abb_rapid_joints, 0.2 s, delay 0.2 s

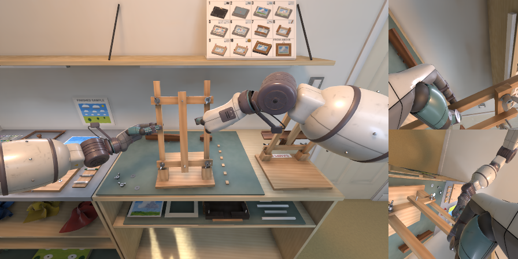R joints 101 52 -64 120 81 -48 -75, 722 -47 1187, 86 25 -44, -39 89 -25, 0, tips 29 54 100, 26 59 153, 9 55 93. L joints 110 61 -105 100 -126 -21 -42, 798 154 1118, 6 -98 20, -96 -1 27, 1, tips 24 -43 153, 27 -74 155, 9 -56 78. Torso joints 461. Base. Head 0 30. Camera 217 0 1444, 87 0 -50, 0 -100 0
T_ROB_R: MoveAbsJ [101.3,52.0,-64.1,120.2,80.8,-48.0,-75.2], vmax, fine, tool0;
T_ROB_R: g_MoveTo 0.0;
T_ROB_R: Set_thumb [29.2,53.8,100.0];
T_ROB_R: Set_index [26.2,59.2,153.4];
T_ROB_R: Set_middle [8.6,54.5,92.9];
T_ROB_L: MoveAbsJ [109.7,60.7,-104.7,100.3,-125.9,-20.9,-42.4], vmax, fine, tool0;
T_ROB_L: g_MoveTo 0.9;
T_ROB_L: Set_thumb [23.5,-43.5,153.3];
T_ROB_L: Set_index [26.8,-73.6,154.8];
T_ROB_L: Set_middle [8.9,-55.9,78.2];
Set_torso [460.6];
Set_base [0.0,0.0,0.0];
Set_head [0.1,30.1];

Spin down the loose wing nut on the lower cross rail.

T_ROB_R: MoveAbsJ [95.3,53.6,-68.4,123.1,75.1,-46.5,-79.4], vmax, fine, tool0;
T_ROB_R: Set_thumb [29.4,54.9,99.2];
T_ROB_R: Set_index [25.9,60.2,153.7];
T_ROB_R: Set_middle [8.7,54.0,93.0];
T_ROB_L: MoveAbsJ [109.8,60.7,-104.6,100.3,-125.9,-21.1,-42.5], vmax, fine, tool0;
T_ROB_L: g_MoveTo 0.0;
T_ROB_L: Set_thumb [24.5,-66.6,145.2];
T_ROB_L: Set_index [28.5,-51.6,146.5];
T_ROB_L: Set_middle [8.8,-55.9,78.1];
Set_base [0.0,0.1,0.0];
